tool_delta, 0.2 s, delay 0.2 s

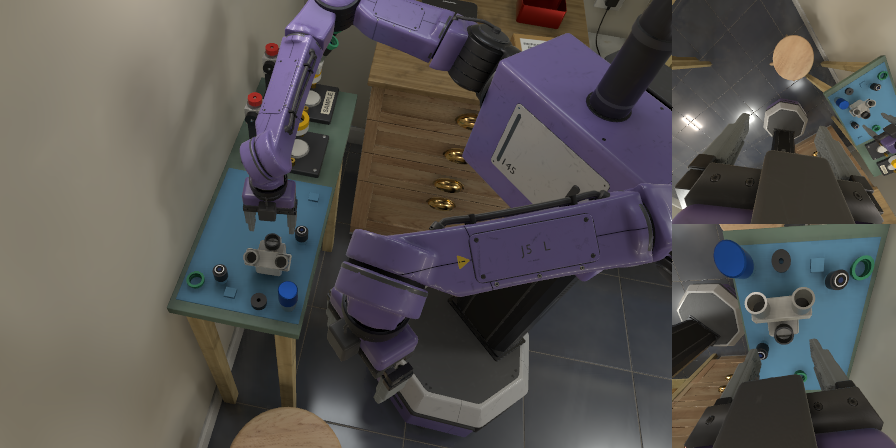R -76 884 585, 1 100 1, -100 1 6, 71. L 69 607 216, 0 100 0, -53 0 85, 94. Camera 1012, 5 83 55, 100 -6 0

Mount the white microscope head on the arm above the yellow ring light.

R514500519500500510500 L500500500500500500500
